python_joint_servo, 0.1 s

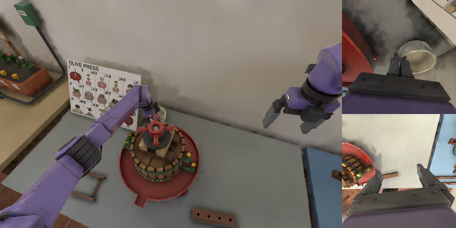R joints 142 80 56 124 62 124 10, 391 -327 365, 1 -1 -100, -18 -98 1, 94. L joints 57 8 125 41 38 87 94, 636 71 54, 4 -30 -95, 99 11 1, 8. Torso joints 795. Base. Head 0 52. Camera 126 0 754, 62 0 -79, 0 -100 0
right.servo_j([2.481, 1.399, 0.974, 2.167, 1.087, 2.169, 0.167])
right.gripper.move(0.094)
left.servo_j([0.993, 0.133, 2.176, 0.722, 0.656, 1.513, 1.642])
left.gripper.move(0.008)
torso.move(0.795)
base.move(0.000, 0.000, 0.000)
head.move(0.001, 0.907)

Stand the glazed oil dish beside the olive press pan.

right.servo_j([2.482, 1.400, 0.974, 2.168, 1.086, 2.170, 0.166])
left.servo_j([1.054, 0.198, 2.128, 0.848, 0.685, 1.634, 1.615])
left.gripper.move(0.000)
head.move(0.002, 0.904)
